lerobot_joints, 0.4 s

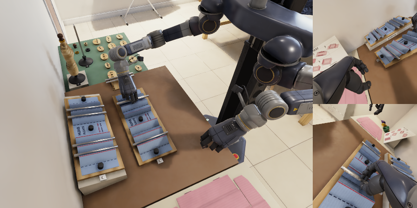R joints 31 66 -66 65 91 -83 -64, 546 -108 55, 0 0 -100, 0 100 0, 7, tips 16 35 124, 24 57 125, 7 57 125, -10 42 56, -22 42 51. L joints 106 102 -88 128 91 -42 28, 383 312 169, 8 -17 -98, -100 0 -8, 27, tips 15 -26 124, 23 -68 125, 7 -68 125, -10 -40 66, -21 -39 60. Torso joints 492. Base. Camera 706 585 790, -26 -62 -74, -92 39 -1
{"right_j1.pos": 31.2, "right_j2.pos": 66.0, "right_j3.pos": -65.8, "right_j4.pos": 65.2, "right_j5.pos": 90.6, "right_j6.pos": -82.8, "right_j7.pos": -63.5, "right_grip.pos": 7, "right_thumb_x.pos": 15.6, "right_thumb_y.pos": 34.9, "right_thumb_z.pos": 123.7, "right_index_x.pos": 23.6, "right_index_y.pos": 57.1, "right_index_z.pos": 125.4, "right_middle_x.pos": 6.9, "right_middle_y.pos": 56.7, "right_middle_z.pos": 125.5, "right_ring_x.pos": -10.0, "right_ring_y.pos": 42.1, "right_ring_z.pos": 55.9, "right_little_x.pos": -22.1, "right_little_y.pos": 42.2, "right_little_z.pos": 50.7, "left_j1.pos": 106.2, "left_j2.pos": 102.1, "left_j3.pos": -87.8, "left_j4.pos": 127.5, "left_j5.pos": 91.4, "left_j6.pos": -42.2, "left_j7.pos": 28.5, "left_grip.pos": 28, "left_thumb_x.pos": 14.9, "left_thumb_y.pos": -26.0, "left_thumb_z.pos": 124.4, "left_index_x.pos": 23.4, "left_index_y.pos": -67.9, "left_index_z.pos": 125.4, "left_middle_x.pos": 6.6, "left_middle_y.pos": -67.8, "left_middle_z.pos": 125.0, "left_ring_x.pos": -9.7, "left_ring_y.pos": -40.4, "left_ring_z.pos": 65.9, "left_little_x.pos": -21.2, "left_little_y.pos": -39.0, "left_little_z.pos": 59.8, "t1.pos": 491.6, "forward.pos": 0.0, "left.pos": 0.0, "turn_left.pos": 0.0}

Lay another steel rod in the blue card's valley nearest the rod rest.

{"right_j1.pos": 31.2, "right_j2.pos": 65.6, "right_j3.pos": -66.0, "right_j4.pos": 65.3, "right_j5.pos": 90.3, "right_j6.pos": -82.5, "right_j7.pos": -63.7, "right_grip.pos": 0, "right_thumb_x.pos": 16.3, "right_thumb_y.pos": 47.7, "right_thumb_z.pos": 119.2, "right_index_x.pos": 22.4, "right_index_y.pos": 50.4, "right_index_z.pos": 123.1, "right_middle_x.pos": 5.6, "right_middle_y.pos": 50.0, "right_middle_z.pos": 122.5, "right_ring_x.pos": -10.5, "right_ring_y.pos": 41.6, "right_ring_z.pos": 56.7, "right_little_x.pos": -21.4, "right_little_y.pos": 41.4, "right_little_z.pos": 51.0, "left_j1.pos": 106.3, "left_j2.pos": 102.1, "left_j3.pos": -87.8, "left_j4.pos": 127.5, "left_j5.pos": 91.4, "left_j6.pos": -42.2, "left_j7.pos": 28.5, "left_grip.pos": 28, "left_thumb_x.pos": 15.0, "left_thumb_y.pos": -26.5, "left_thumb_z.pos": 124.4, "left_index_x.pos": 23.4, "left_index_y.pos": -67.9, "left_index_z.pos": 125.5, "left_middle_x.pos": 6.6, "left_middle_y.pos": -67.9, "left_middle_z.pos": 125.0, "left_ring_x.pos": -9.7, "left_ring_y.pos": -40.4, "left_ring_z.pos": 66.0, "left_little_x.pos": -20.6, "left_little_y.pos": -38.9, "left_little_z.pos": 59.1, "t1.pos": 491.6, "forward.pos": -0.1, "left.pos": -0.2, "turn_left.pos": 0.0}
